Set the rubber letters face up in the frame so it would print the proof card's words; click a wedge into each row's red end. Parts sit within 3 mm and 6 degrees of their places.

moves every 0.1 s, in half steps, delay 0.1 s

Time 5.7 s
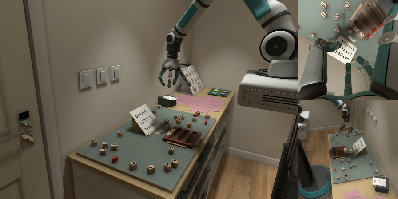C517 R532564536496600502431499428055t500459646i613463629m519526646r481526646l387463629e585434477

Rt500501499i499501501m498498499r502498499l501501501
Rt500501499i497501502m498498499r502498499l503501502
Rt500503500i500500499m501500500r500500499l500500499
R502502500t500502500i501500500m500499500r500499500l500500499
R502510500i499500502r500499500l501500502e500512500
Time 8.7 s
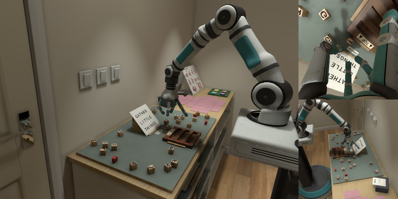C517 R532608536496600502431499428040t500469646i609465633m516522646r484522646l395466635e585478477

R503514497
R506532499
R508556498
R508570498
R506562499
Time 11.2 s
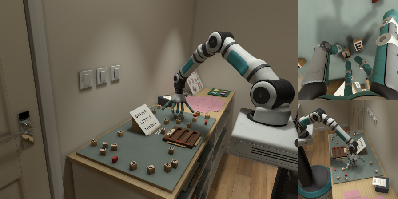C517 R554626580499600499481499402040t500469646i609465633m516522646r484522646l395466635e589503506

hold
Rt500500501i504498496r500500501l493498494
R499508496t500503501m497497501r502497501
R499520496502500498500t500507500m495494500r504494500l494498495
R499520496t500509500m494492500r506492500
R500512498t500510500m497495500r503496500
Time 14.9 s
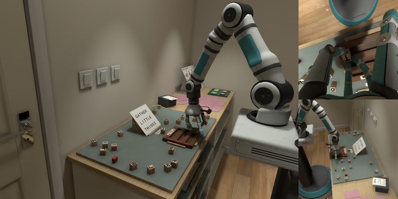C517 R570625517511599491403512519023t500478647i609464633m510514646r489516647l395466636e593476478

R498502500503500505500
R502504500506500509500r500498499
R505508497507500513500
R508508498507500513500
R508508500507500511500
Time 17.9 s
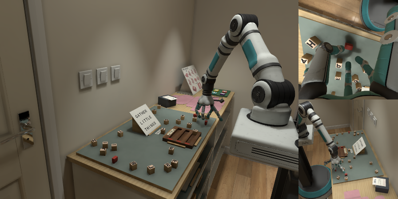C517 R598623564500600498411499455041t500471647i613463629m517523646r483523647l387464629e609484496

R555504592502460500500
R543506572502468500500
R527508547502480500500
R513508522502490500500
R505502505
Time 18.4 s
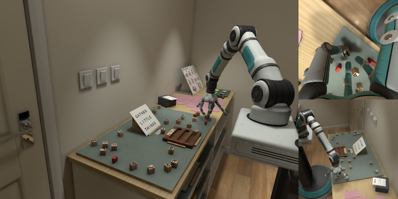C517 R609625584500600499427500431041t500471647i613463629m517523646r483523647l387464629e615495507

hold
hold
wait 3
R499498496
hold
hold
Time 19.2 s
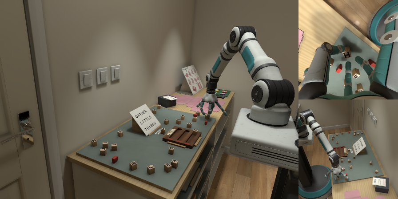C517 R609626584500600500428500431041t500471647i613463629m517523646r483523647l387464629e615496508

hold
R499510496t500504500m498498500r502497500
R499522496t500507500m496495500r504494500
R499522496t500510500m494492500r506492500
R500514498t500511500m494491500r507491500
Rt500506500m497496500r503495500
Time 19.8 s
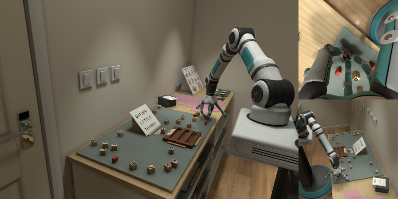C517 R609630584500600500428500431029t500478647i613463629m514519647r487518647l387464629e615498509

Rt500500499m497496500r500499499
Rt500505497i499500501m499499499r502495497l501500501
R499498496i496501503l504501503
R499484496i495502504l505501504
R499468494502502500500i495502504l505501504
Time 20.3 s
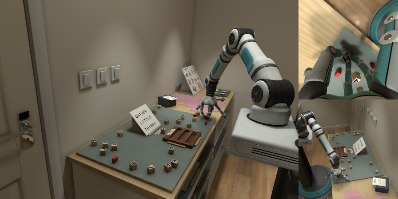C517 R609630584500600500428500431022t500481647i611464630m510514646r488517648l389464630e615498509

R488456474502510500500
R474456448500518498500
R457468426497528497500t500504499i498500502r503495498l502501501
R446482407497534495500
R442490398497538495500
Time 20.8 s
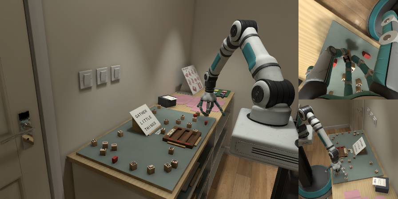C517 R605622577501600500421501439022t500481647i607465634m510514646r488517648l393465634e612488501

R442492396499538496500
R442492396499538494500
R442492396499538494500
R442494398499538494500
R444494398499538496500
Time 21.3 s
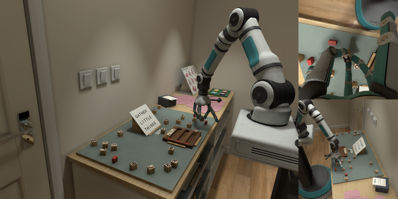C517 R587619546507600498404506473022t500481648i605465635m510514646r488518648l395466635e604478487

R444494398499538496500
R443494400499538494500
R446496407499536494500
R453498418499532496500
R468504441500522498500
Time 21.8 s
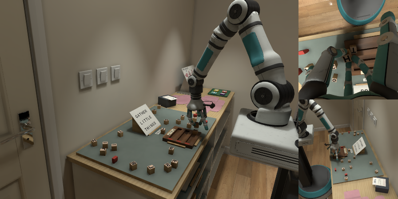C517 R572618519511599495401512508022t500481648i605465635m510514646r488518648l395466635e596472474

R482508467500512498500
R493506487
hold
hold
hold
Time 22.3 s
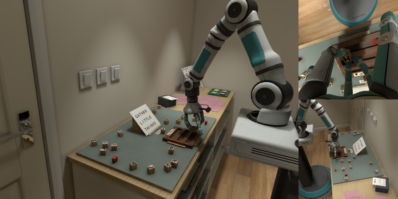C517 R567620510512599494403513519022t500481648i605465635m510514646r488518648l395466635e593472471

hold
R502500502
hold
hold
hold
R506516501502500500500m498500500
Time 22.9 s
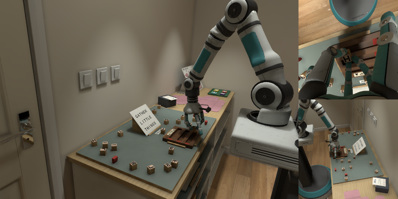C517 R567620511512599494403513519022t500481648i605465635m510514646r488518648l395466635e593472471

R509530502504500499500
R507528503
R502518502502500502500
R502508500503500503500
R502502500503500505500
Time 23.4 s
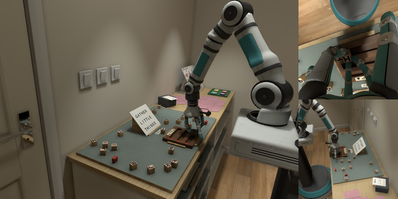C517 R568626511512599496403513519022t500481648i605465635m509514646r488518648l395466635e591475475

R502504500504500509500
R503508497507500513500
R506510499507500513500
R508508500507500511500
R507506503
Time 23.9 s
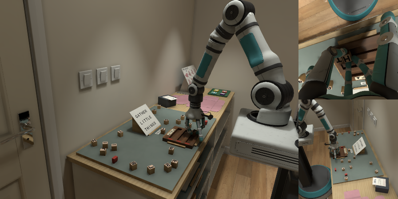C517 R568628511504600500402504519022t500481648i605465635m509514646r488518648l395466635e593474475

R505502503
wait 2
Rt500503498m500500499r501495498
R502502502t500501500m500500499r500498500
Rt500499500m500501500r500501500
R504498499r499501500
R502494500t500499500m500501501r499501500
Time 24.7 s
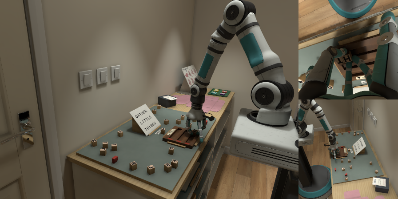C517 R569628512501600502402501519023t500481648i605465635m511514646r489518648l395466635e593474475

R502488500t500499500m500501500r499501500
R500480500t500497500m502503500r498502500
R493476495500498500500t500494499i502499498m504505499r496504499l498499498
R466480487500492500500t500492499i505499496m506508500r495505499l495499497
R437484477500488500500i506499495r496503499l496499497
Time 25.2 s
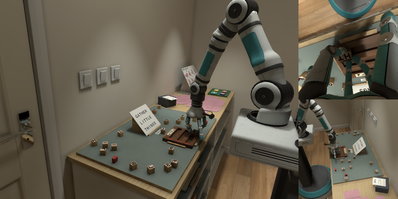C517 R568625512501600502402501519030t500477648i606465635m512517646r487521648l395466634e595472472

R411490469500484500500i505499496l496499497
R395496462498480500500i503499497l497499497
R388500459498480502500
R390500459498480502500
R390500459498478500500
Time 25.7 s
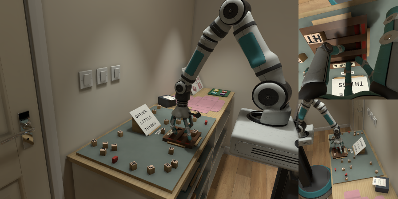C517 R544623503501600502400501504042t500471647i612464630m517524647r483524647l388464630e584474467

R388500459498480500500
R389500461498480502500
R391500461498480502500
R391500461498480502500
R390498459498478502500
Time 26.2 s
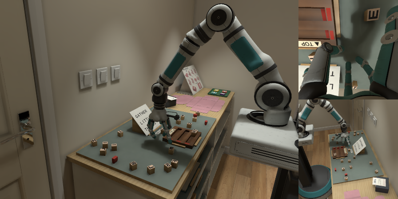C517 R513623492501600501401501484042t500471647i612463629m517524647r483524647l388464629e569481462

R391498461498478502500
R391500461498480502500
R391500461498480500500
R391500461500480500500
R396502464500480502500
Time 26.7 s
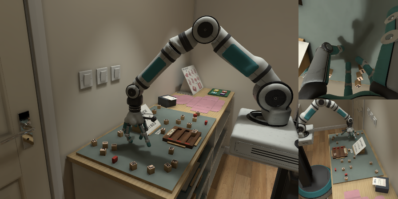C517 R482624481501600500406501465042t500471647i612463629m517524647r483524647l388464629e555493457

R409504467498482502500
R436506478498488502500
R464508487498494502500
R487504495
R498500498500498502500
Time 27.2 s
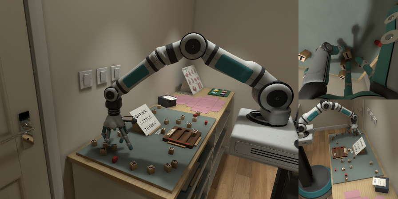C517 R461625473501600500412501453043t500471647i612463629m517524647r483524647l388464629e544507454

hold
hold
hold
hold
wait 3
R502510502t500504500m498497500r502497500
